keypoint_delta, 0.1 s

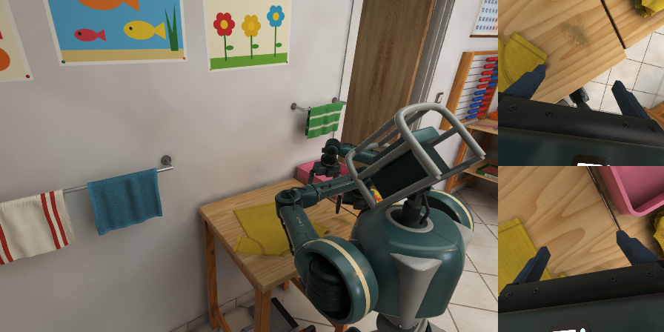R 351 635 1154, -4 97 24, 97 -2 22, 110. L 427 648 936, 8 94 33, 97 -1 -22, 110. Base. Camera 762, 0 43 90, 100 -1 0

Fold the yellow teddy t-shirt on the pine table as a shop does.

R500500500 L500500500500500501500500501 B502493521
